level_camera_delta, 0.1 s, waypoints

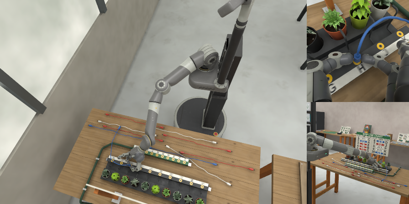R -318 1493 323, -58 66 -47, -63 0 78, 16, tips 0 -22 157, 30 96 176, 0 17 160, -30 96 175. Base. Camera 1547, -8 86 50, 100 9 0

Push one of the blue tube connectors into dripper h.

R500498500500501500507t500497501i500521487m500504500r500517490 B499500500
